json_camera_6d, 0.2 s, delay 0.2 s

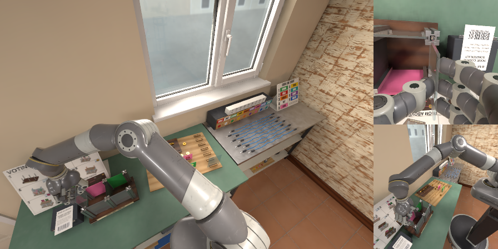R -541 336 716, -11 75 65, -87 24 -42, 0, tips 0 -12 175, 30 10 177, 0 9 177, -30 9 178. Base. Camera 963, 0 -71 -70
{"arm": {"position": [-0.541, 0.336, 0.716], "rotation": [0.475, 0.614, -0.630, -0.874, 0.243, -0.422], "gripper": 0.000, "thumb": [0.000, -0.012, 0.175], "index": [0.030, 0.010, 0.177], "middle": [0.000, 0.009, 0.177], "ring": [-0.030, 0.009, 0.178]}, "base": [0.000, 0.000, 0.000]}

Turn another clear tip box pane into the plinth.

{"arm": {"position": [-0.541, 0.385, 0.764], "rotation": [0.475, 0.615, -0.629, -0.873, 0.241, -0.423], "gripper": 0.000, "thumb": [0.000, 0.010, 0.163], "index": [0.030, -0.001, 0.172], "middle": [0.000, -0.002, 0.173], "ring": [-0.030, -0.002, 0.173]}, "base": [0.000, 0.000, 0.000]}
